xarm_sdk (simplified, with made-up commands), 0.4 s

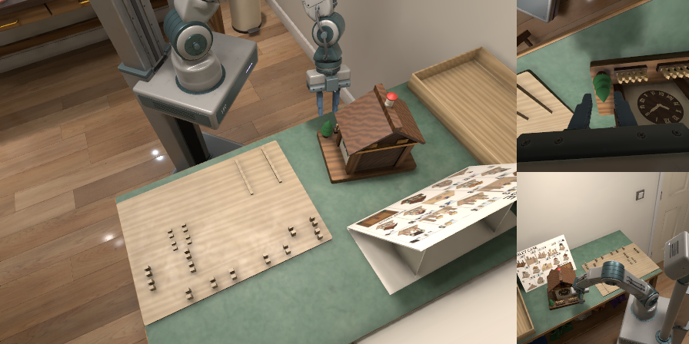R 489 -2 113, 21 -31 -93, 85 52 2, 31. Base. Camera 583 -628 841, -24 43 -87, 92 39 -6
arm.set_servo_cartesian([489.2, -2.4, 113.4, 178.9, 22.1, 121.0])
arm.set_gripper_position(243)
base.move(0.0, 0.0, 0.0)

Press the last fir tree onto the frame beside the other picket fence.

arm.set_servo_cartesian([469.0, 27.9, 198.8, 179.0, 22.2, 120.9])
base.move(0.0, -0.1, 0.0)
